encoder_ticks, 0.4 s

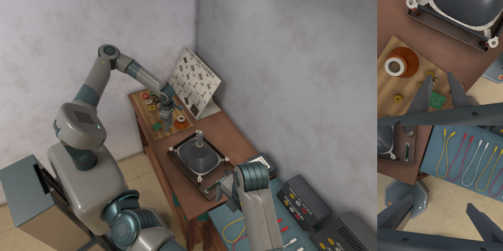R joints 124 76 -81 129 -55 115 -118, 348 -400 379, 0 0 -100, 0 -100 0, 128. L joints 108 45 -123 116 94 -66 9, 535 248 87, -1 -1 -100, -84 -54 2, 36. Torso joints 632. Base. Camera 54 -508 1144, 42 50 -76, 78 -63 2
3457,2911,1124,3513,1422,3361,703,128,3276,2558,647,3365,3118,1297,2152,36,632,0,0,2048

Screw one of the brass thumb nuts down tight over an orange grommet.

3457,2911,1124,3513,1423,3362,703,128,3230,2563,635,3313,3078,1321,2110,36,632,0,0,2048
